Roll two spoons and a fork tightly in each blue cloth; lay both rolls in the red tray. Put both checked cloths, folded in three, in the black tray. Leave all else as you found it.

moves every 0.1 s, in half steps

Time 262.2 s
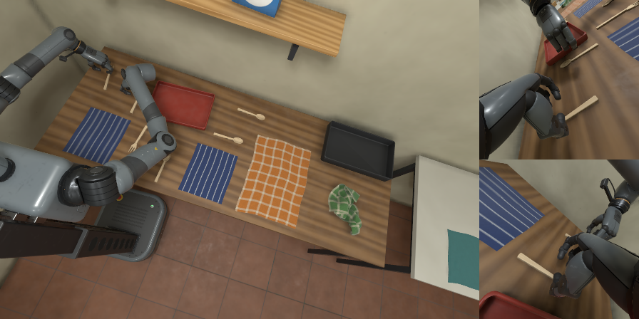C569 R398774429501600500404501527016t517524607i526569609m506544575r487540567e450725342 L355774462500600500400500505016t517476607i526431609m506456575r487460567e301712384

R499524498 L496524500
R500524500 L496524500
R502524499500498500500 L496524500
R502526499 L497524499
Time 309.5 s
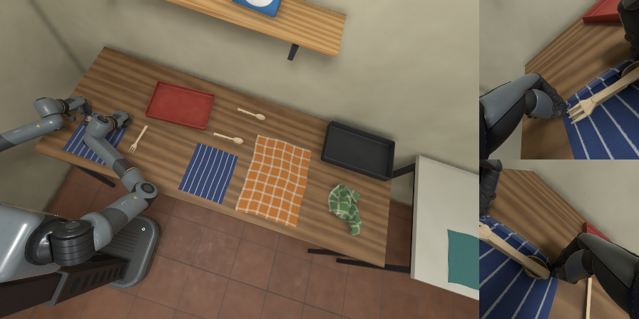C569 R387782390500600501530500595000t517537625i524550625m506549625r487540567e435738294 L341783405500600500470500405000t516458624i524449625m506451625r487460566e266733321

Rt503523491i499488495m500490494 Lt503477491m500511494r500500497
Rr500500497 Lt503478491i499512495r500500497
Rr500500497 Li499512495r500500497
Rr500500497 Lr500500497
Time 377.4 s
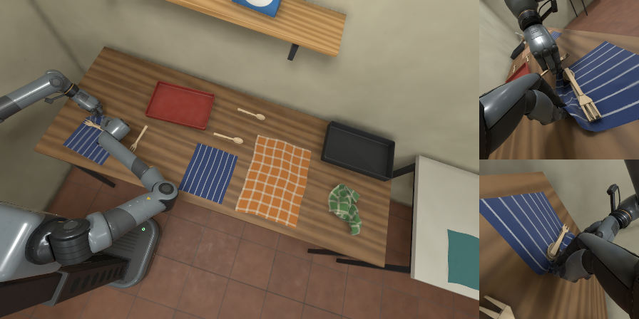C569 R384777380511595529407500536000t516541624i524552625m506544623r486543556e458722291 L355777401502600499406503535000t516464625i524449625m506451625r486457556e282715342

hold
hold
hold
hold
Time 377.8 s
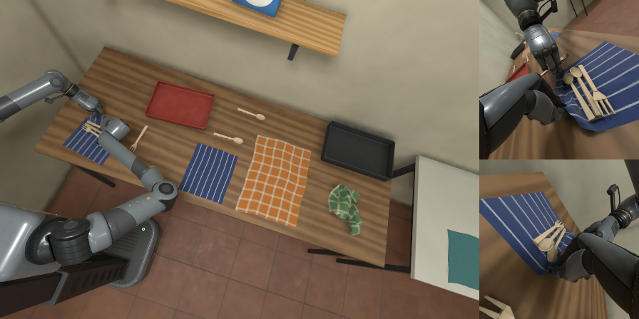C569 R384777380511595529407500536000t516541624i524552625m506544623r486543556e458722291 L355777401502600499406503535000t516464625i524449625m506451625r486457556e282715342

hold
R500500504497500502500 L501500502
R504502510492500503500 L500500504
R506502517489500505500 L501502509500498500500
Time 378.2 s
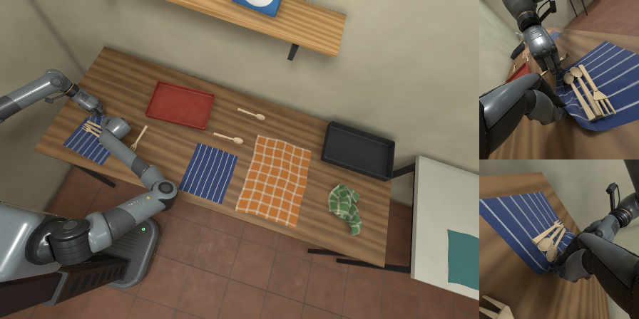C569 R384778381510596526407500536000t516541624i524552625m506544623r486543556e457721292 L355777401502600499407503535000t516464625i524449625m506451625r486457556e283715342

R508502521484500505500 L503504512499498503500
R508504524483500506500 L503504512499498503500
R508504524484500508500 L503502512501498502500
R508504524485500507500 L503504512501496502500
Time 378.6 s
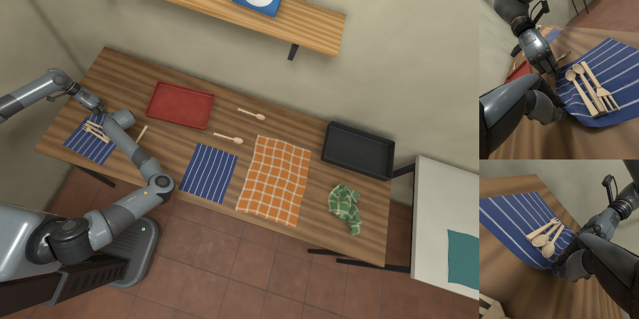C569 R386779385505599515407500536000t516541624i524551625m506544623r486543556e454719298 L356778404501600499406501534000t516464625i524449625m506451625r486457556e286714343

R506502522486500504500 L503504512
R506502522488500503500 L502504511501498502500
R506504522492500503500e483490522 L500504512
R506504522495498503500 L500506512
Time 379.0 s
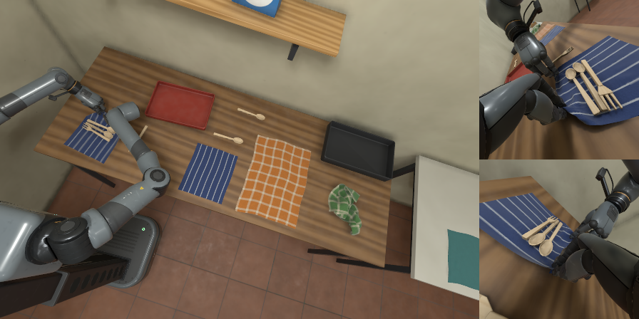C569 R387780390503600506407500536000t516541624i524551625m506544623r486543556e450717303 L356779406500600500405500532000t516464625i524449625m506451625r486457556e289714344

R505504520495498503500 L502506511
R505504520496498500500 L502506511
R505504520496498500500 L502508511
R505504520497498502500 L503508508
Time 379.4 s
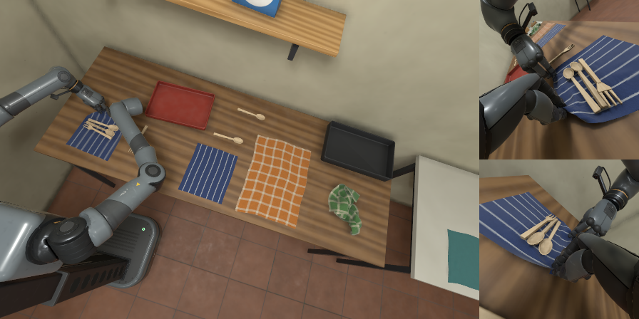C569 R389780394501600502406500535000t516541624i524551625m506544623r486543556e445716307 L356780409500600500405500532000t516464625i524449625m506451625r486457556e293714345

R505504516497498502500 L501506506
R505502511 L500504504
R501500506498500501500 L500502504
hold
